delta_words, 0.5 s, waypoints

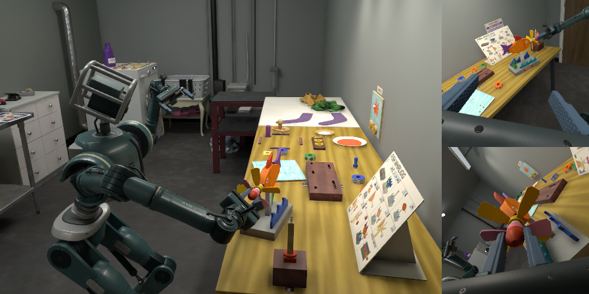R 81 531 1090, 42 0 91, 67 68 -31, 27. L -189 368 1715, 60 27 -75, -77 44 -46, 110. Base. Camera 709, -1 32 95, 100 3 0

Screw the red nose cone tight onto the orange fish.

R right 1 near 1 tipaway 19 tipleft 41 close 4 L right 0 B500500500
